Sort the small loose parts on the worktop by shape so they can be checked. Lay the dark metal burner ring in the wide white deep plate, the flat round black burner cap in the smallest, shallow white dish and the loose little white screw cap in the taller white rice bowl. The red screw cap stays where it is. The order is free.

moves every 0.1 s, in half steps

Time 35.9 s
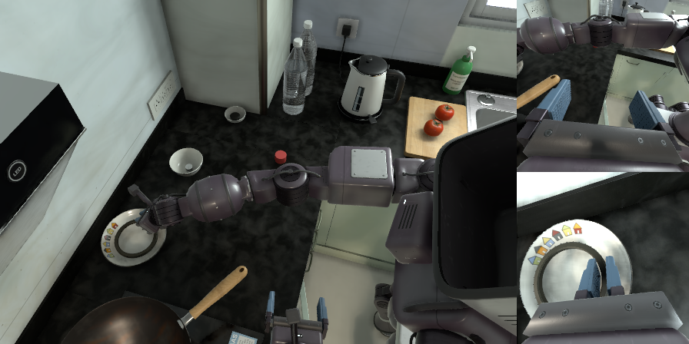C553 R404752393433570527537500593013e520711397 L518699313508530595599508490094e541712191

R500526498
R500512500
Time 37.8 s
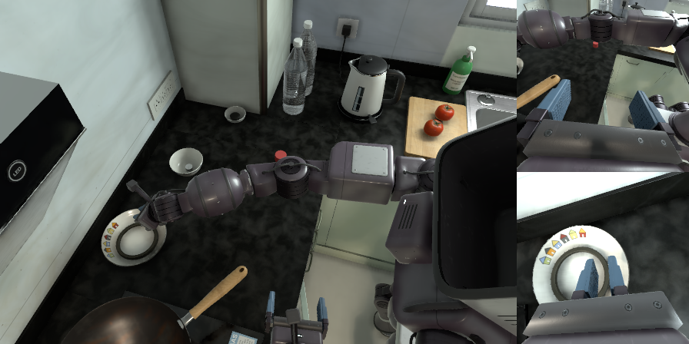C553 R405742393433569527537500593019e520708401 L518699313508530595599508490094e541712191

R542410499498500500540e514448590
R556416500500500500540
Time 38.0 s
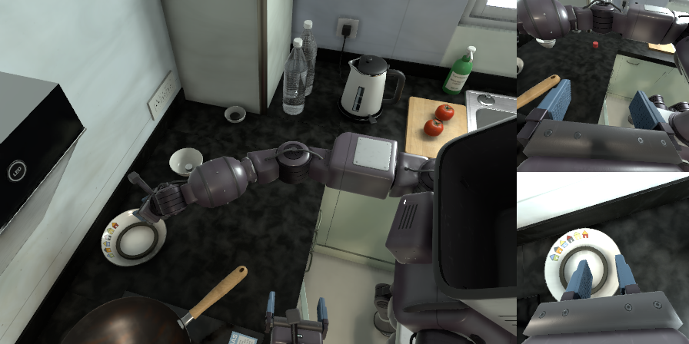C553 R410733393433569527537500593046e521703410 L518699313508530595599508490094e542712191

R561428499500500500531
R553450498
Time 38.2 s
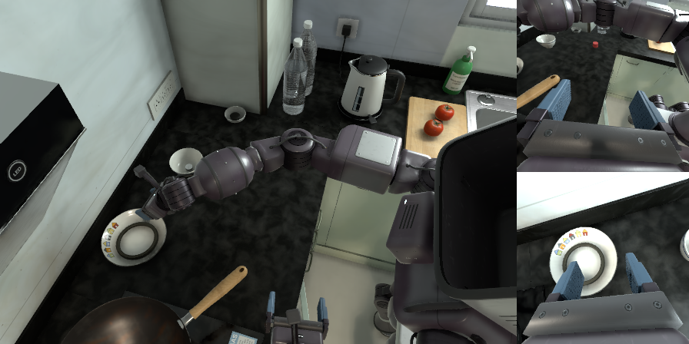C553 R416727393433569527537500593070e524699418 L518699313508530595599508490094e542712191

R538466498
R520484498
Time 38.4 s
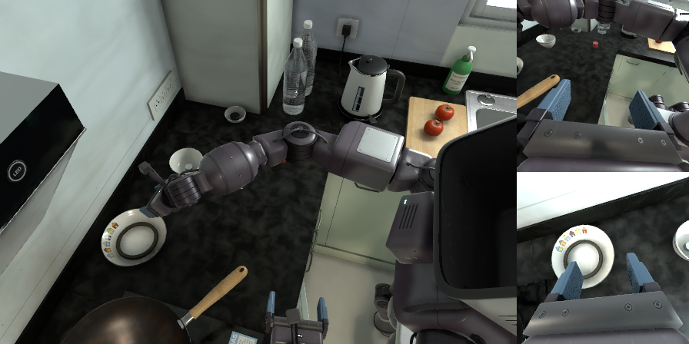C553 R420724393433569527537500593070e525697423 L518699313508530595599508490094e542712191

R506494501
hold
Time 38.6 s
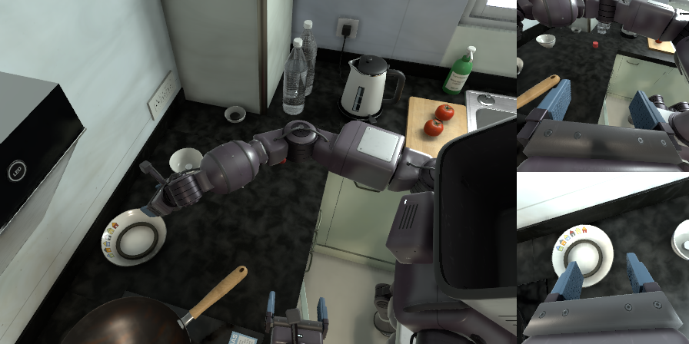C553 R420723393433569527537500593070e526697424 L518699313508530595599508490094e541712191

hold
hold
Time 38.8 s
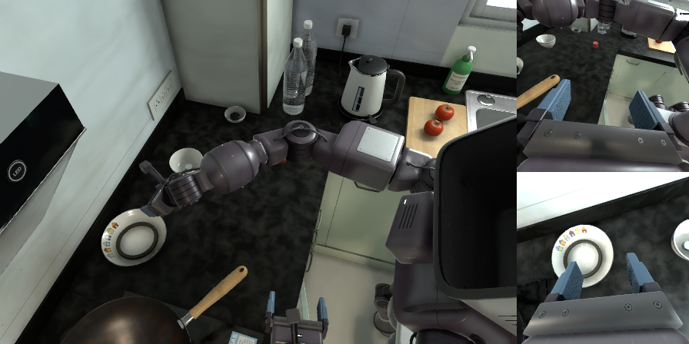C553 R420723393433569527537500593070e526697424 L518699313508530595599508490094e541712191

hold
R500500500
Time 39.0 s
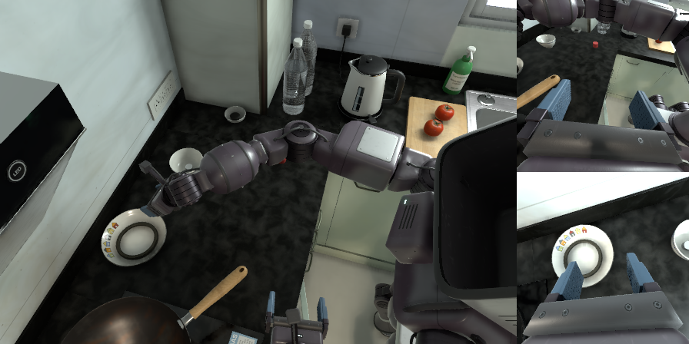C553 R420723393433569527537500593070e526697424 L518699313508530595599508490094e541712191

hold
hold
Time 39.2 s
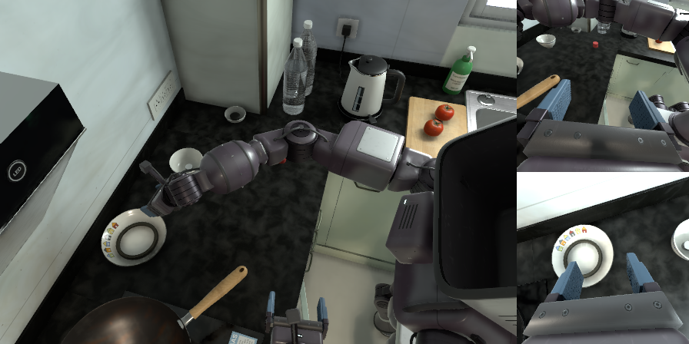C553 R420723393433569527537500593070e526697424 L518699313508530595599508490094e542712191

hold
hold
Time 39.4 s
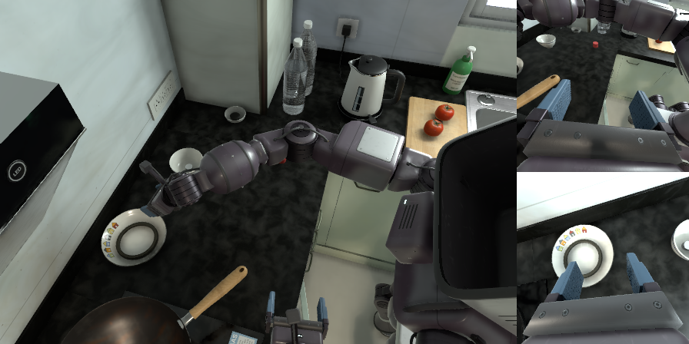C553 R420723393433569527537500593070e526697424 L518699313508530595599508490094e542712191

done
